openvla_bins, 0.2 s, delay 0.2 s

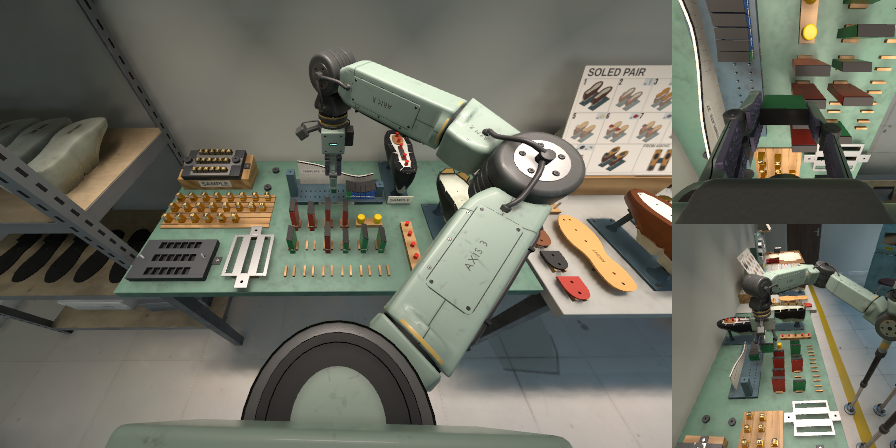R -7 -130 612, -1 65 76, 1 76 -65, 49. Base. Head 1 50. Camera 543, 0 -64 -77

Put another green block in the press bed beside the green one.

135 123 157 128 128 128 95 128 128 128 128 128
